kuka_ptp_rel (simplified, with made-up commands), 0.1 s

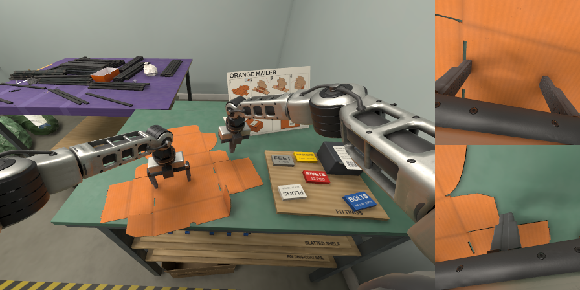R joints 83 22 -114 50 -80 61 -152, 591 -212 41, 9 0 -100, 0 -100 0, 0. L joints 73 9 -98 59 -100 73 -127, 512 44 15, 0 0 -100, 0 -100 0, 108. Torso joints 469. Base. Head -15 43. Camera 117 -21 528, 71 -19 -67, -26 -97 0

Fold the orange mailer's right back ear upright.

L: GRIP(108.1)
